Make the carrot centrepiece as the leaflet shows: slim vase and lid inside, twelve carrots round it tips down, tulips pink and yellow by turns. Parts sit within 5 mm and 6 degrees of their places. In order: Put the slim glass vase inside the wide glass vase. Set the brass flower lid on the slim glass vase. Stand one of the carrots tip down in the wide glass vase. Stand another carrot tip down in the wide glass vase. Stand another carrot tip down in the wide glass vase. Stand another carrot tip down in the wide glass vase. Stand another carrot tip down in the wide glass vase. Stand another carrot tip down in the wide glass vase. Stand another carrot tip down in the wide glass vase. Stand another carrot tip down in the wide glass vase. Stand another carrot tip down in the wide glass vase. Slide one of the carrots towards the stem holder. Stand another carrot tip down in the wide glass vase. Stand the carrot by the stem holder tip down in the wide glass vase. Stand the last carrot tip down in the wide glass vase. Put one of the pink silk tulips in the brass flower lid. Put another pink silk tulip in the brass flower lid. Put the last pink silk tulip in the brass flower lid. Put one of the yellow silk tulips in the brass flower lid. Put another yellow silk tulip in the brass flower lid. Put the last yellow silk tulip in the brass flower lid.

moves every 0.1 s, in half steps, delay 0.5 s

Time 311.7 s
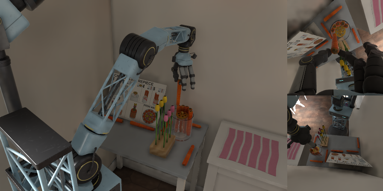C531 R553670578492599493546498411017t500478675i530595676m500517677r470594676e495590485

R500566500
R500578500e517514505
R500590500e521516506
R502596500
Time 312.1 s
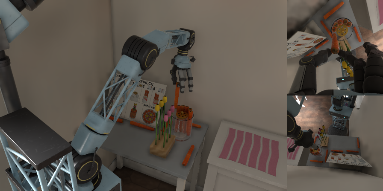C531 R552677580490599491546497411017t500478675i530595676m500518677r470594676e497594489

R500592500
R498588500
R500578500
R500558500
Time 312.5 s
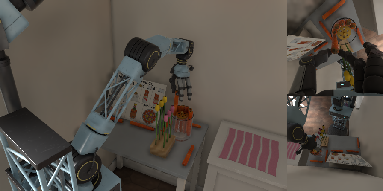C531 R552692580490599491546497411017t500478675i530595676m500518677r470594676e499596490

R500538498
R500522498
R500514498
R500508500
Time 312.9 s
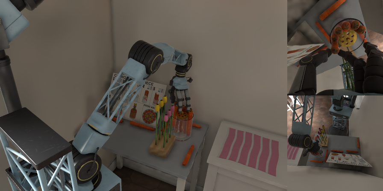C531 R552714580490599491546497411017t500478675i530595676m500518677r470594676e504602494

hold
hold
hold
Rt500505499m500492498
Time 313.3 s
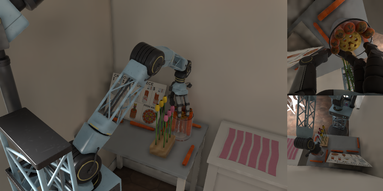C531 R552719580490599491546497411016t500478675i530595676m500517677r470594676e505603495

Rt500501500m500499500
Rt500499500m500501500
hold
Rt500498500m500501500
hold
R500500500t500495500i500502499m500505500r500502499
Rt500495500i500516492m500506500r500515492
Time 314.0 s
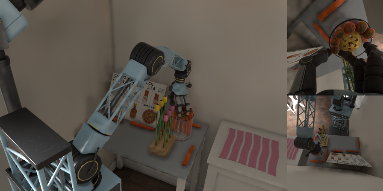C531 R552720580490599492546497411018t500478676i530595676m500518677r470594676e505603495

Ri500520488m500506501r500520489
Ri500520487m500504501r500517490
Ri500511491m500503501r500514490
Rt500499500i500511491r500512491
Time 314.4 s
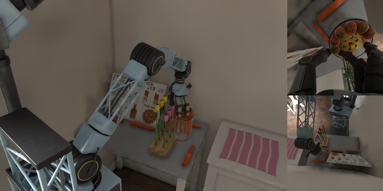C531 R552720580490599491546497411020t500476676i530595676m500519677r470594676e505603495

Ri500507494
R500498500r500506495
R500496500i500503497r500502498
Ri500504497
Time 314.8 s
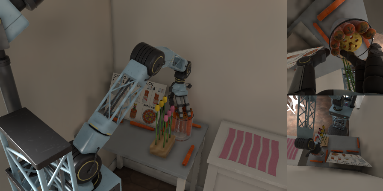C531 R552720580490599491546497411031t500472676i530613667m500525678r470613666e505603495

R500496500i500505496
R500496500i500506495
R500496500i500505496
R500496498i500505496
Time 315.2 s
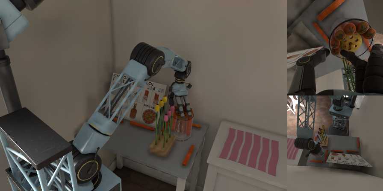C531 R552720580490599491546497411032t500471676i530616664m500527678r470624658e505603495

R500486498i500505496
R500466500e500492490
R508450488498504500500
R523442468496510501500
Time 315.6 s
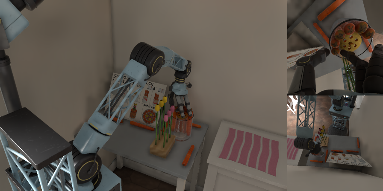C531 R552719580490599491546497411032t500471676i530620662m500527678r470624657e505603495

R541450442494516501500
R559466419492522501500
R572480400490526502500
R575484396490528502500e521494460
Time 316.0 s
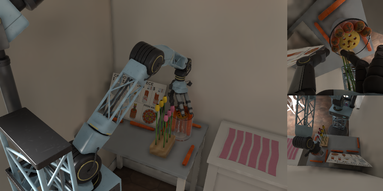C531 R552715580490599491546497411033t500471676i530624658m500527678r470624657e505602494

R574498398488532502500e526502465
R570520400486536502500e533514478
R559556419486538502500
R541592444487538504500
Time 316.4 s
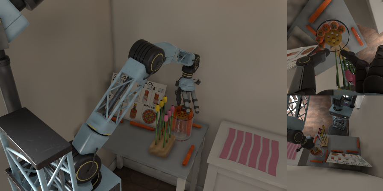C531 R562706566489599488534493406033t500471676i530625657m500527678r470624657e504598488

R523616470489534504500
R510628490489530504500
R502622498490528504500e542564531
R500612502492524501500e539560526
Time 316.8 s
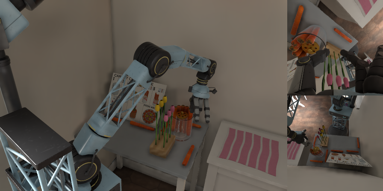C531 R577707545484597484510485402033t500471676i530625657m500527678r470624657e509598481

R502588500494520501500
R500560500496514501500
R500534500
hold
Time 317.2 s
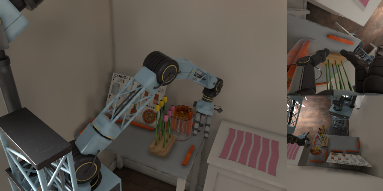C531 R581731539476595481487477404033t500471676i530625657m500527678r470624657e519609486

hold
hold
hold
R498518500500502500500
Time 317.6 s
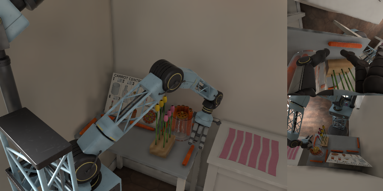C531 R581748539472594480475472407033t500471676i530625657m500527678r470624657e526620491

R498538500
R498550500500500500500
R500546498
R496532490
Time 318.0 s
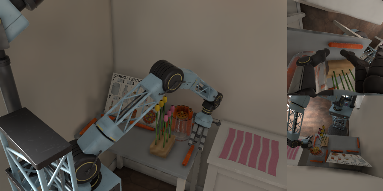C531 R581749539472594480475473407033t500471676i530625657m500527678r470624657e526621491

R493518483
R488506476
R482506469
R481506463m500502501e498476476
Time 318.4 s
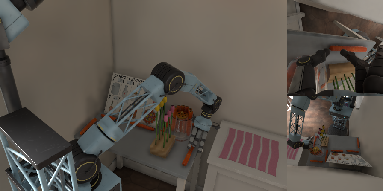C531 R581756539472594480474473407033t500471676i530625657m500527678r470624657e527624492

R478506457m500503502
R478506455
R479502459t500501500m500504502
R485482472m500504502
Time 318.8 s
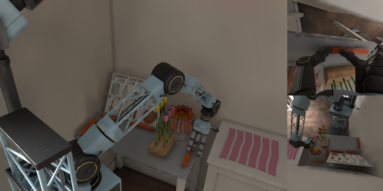C531 R579759535472594480474473407032t500470676i530625657m500525677r470624657e527623491

R494458487t500502500m500504502
R500448498t500501500m500501500
R500456502m500499499
R500478502t500499500
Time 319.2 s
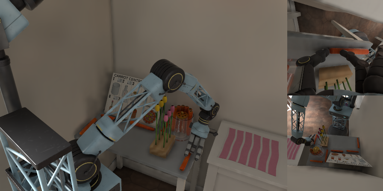C531 R575759528472594480474473407032t500470676i530625657m500525677r470624657e526619488

R500492500
hold
hold
hold
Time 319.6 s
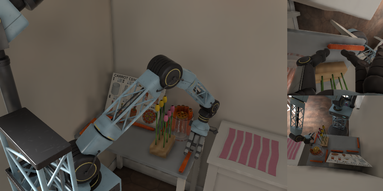C531 R574751525472594481474473407034t500471676i530625657m500528679r470624657e523613485

Re493500507
Re485500521
Re479500530
Re478500534
Re478500534
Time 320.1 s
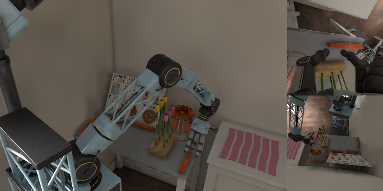C531 R574749525472594480474473407034t500471676i530625657m500527678r470624657e522611484

Re478502534
Re477504532
Re477506532
Re478506534
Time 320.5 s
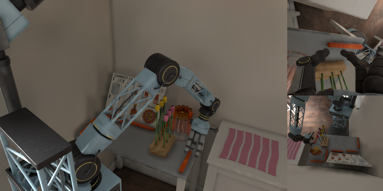C531 R574750526472594480474473407034t500471676i530625657m500527678r470624657e520611488

R497500496502494500500
R492500489504484499500
R487500474508470499500
R479498463510456496500
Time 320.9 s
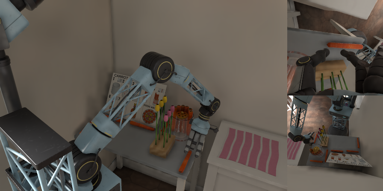C531 R574750525472594481474473407034t500470676i530625657m500527678r470624657e514612496

R473498450515440495500
R467498439519424495500
R463498429521416494500
R461498428521412494500
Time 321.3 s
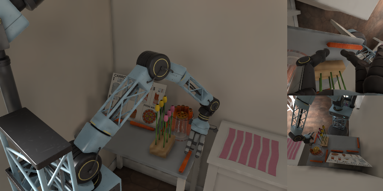C531 R573750525473594481479475406034t500470676i530625657m500527678r470624657e512611498

R461498430521414494500
R466500433519420495500
R469500440518430497500
R475500452514442498500
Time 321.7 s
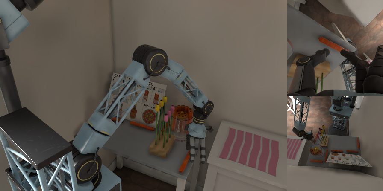C531 R568750513486597483527487405034t500470676i530625657m500527678r470624657e506597485

R482498465510458498500
R488500478508474499500
R496500487504486499500
hold
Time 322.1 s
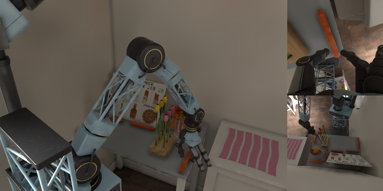C531 R560750499498600493577497436034t500470676i530625657m500527678r470624657e502587468

hold
hold
R500500500
R496510503500504500500t500499500m500501500
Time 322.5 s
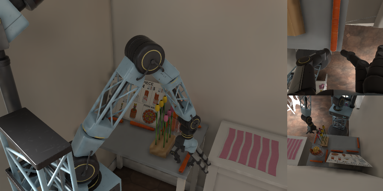C531 R557750492500600500592500460034t500470676i530625657m500527678r470624657e502584459

R495528505500508502500
R493544505500510502500
R495550505500508500500
R494544503
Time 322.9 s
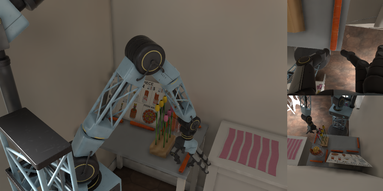C531 R557750492500600500592500461034t500470676i530625657m500527678r470624657e502584459

R498532500
R500520500
hold
R500504500500502500500
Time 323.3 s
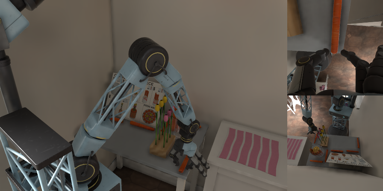C531 R556756493499600500590501456035t500470676i530625657m500528678r470624657e505587461

hold
hold
Rt500503500m500497500
R500502498t500504500m500496500
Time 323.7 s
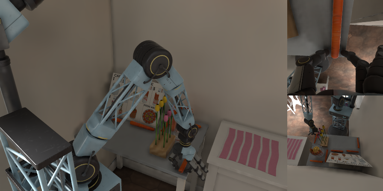C531 R555762493500600500589500455035t500470676i530625657m500528678r470624657e509591465

hold
Rt500504500m500496500
Rt500504500m500496500
Rt500504500m500496500
Rt500504500m500496500
Rt500505500m500501500
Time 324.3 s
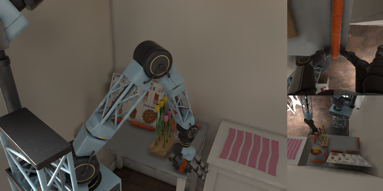C531 R555762493499600500589501455033t500471676i530625657m500527678r470624657e509591465

Rt500501499m500498499
R502504500t500504499i500497503m500493498r500496503
Rt500507498i500493506m500487496r500493506
Rt500508498i500493506r500492506
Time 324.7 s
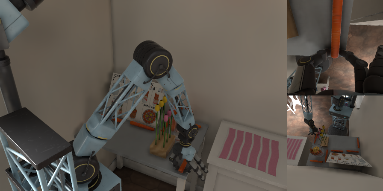C531 R555762493499600500589501455025t500474676i530625657m500522678r470624657e509591464

Ri500492506r500492506
R500504500500500498500i500492506r500492506
Rt500509498i500492506r500492505
Ri500492505r500492505
Ri500492505r500492505
Rt500508498i500493505r500492504
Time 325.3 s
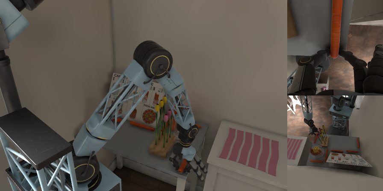C531 R555762493499600500589501455022t500474676i530619662m500519677r470617663e509591464

Ri500492505m500491497r500493504e491500520
Ri500495503r500493504e485500533
Ri500501499e484502537
Rt500507498i500501499r500494503e484502535
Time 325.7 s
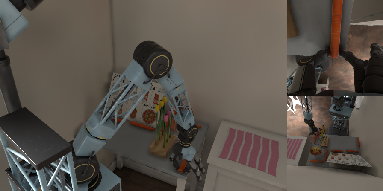C531 R555762493499600500589501455022t500475676i530610668m500520677r470609668e509591464

Re484502535
Ri500498501e484502535
Ri500497501e484504535
Re484504535
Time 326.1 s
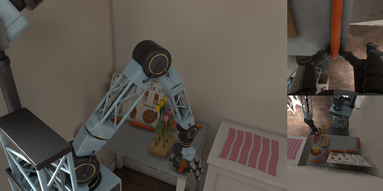C531 R555762493499600500589501455022t500475676i530601674m500520677r470600673e508590467

Ri500497501m500491497e484504537
Ri500496502e484506537
Re482506538
R502496500502500498500e482500523
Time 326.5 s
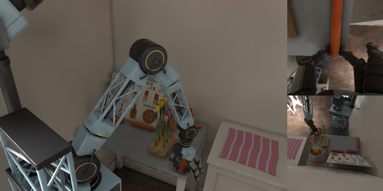C531 R555762493499600500589501455022t500475676i530602674m500520677r470595676e504591474

R502482500505500495500
R500466500509500494500
R500456498513500492500
R500456502513500492500
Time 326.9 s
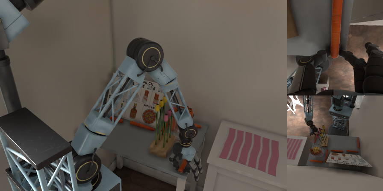C531 R555762493499600500589501455022t500475676i530598675m500520677r470595676e502591479

R503456504513500494500
R503458506513500494500
R505458505515500493500
R503458508515500493500
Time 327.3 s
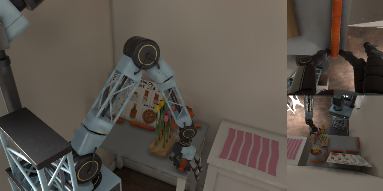C531 R556758493502600504589500455022t500475676i530596676m500520677r470595676e498589479

R504458510515500493500
R506458513515500493500
R508460513515500493500
R507458515513500494500
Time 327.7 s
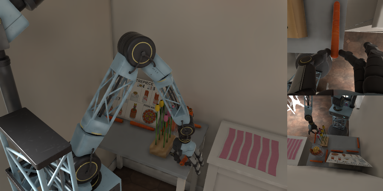C531 R556749494507599513589500455021t500475676i530596676m500520677r470595676e493582468

R507454517513500496500
R507448515506500499500
R506444509494500503500e462484501
R501442508487498508500e461486507
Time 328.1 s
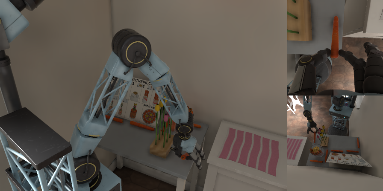C531 R557741496512596523589500455021t500475676i530596676m500520677r470595676e489577458

R503440504481500509500e463490510
R504426501476500512500
R503408506472498513500
R502396512470488513500t500507498i500499500
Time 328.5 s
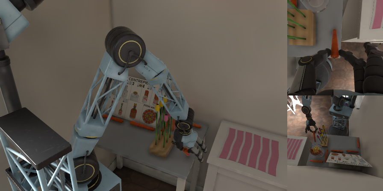C531 R559731499515594530589500454020t500476676i530596676m500520677r470595676e483574452

R501390520473474511500
R500388535481450507500
R496390547489430504500
R496390556494418501500
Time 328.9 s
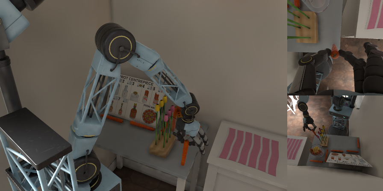C531 R559718500509598519589501455019t500476675i530596676m500519677r470595676e475571454

R494390558498412500500
R492390560500410500500
R494392560498410502500
R494392560498412502500
